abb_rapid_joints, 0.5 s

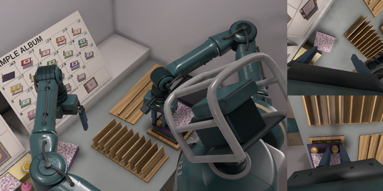R joints 123 48 -122 124 -75 73 144, 369 -189 68, 0 1 -100, 97 23 0, 28. L joints 102 13 -89 58 104 -103 -11, 545 76 154, -13 -3 -99, -84 -53 13, 110. Torso joints 271. Base. Camera -120 503 1037, 45 -55 -70, -77 -63 0
T_ROB_R: MoveAbsJ [123.0,48.4,-121.9,124.0,-75.2,73.2,144.1], vmax, fine, tool0;
T_ROB_R: g_MoveTo 28.0;
T_ROB_L: MoveAbsJ [101.6,13.1,-88.5,57.9,104.2,-103.2,-11.1], vmax, fine, tool0;
T_ROB_L: g_MoveTo 109.7;
Set_torso [270.7];
Set_base [0.0,0.0,0.0];

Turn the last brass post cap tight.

T_ROB_R: MoveAbsJ [119.2,49.7,-117.1,124.1,-77.0,76.3,84.4], vmax, fine, tool0;
T_ROB_L: MoveAbsJ [101.7,13.1,-88.5,57.8,104.2,-103.3,-11.1], vmax, fine, tool0;
Set_base [0.0,0.1,0.0];
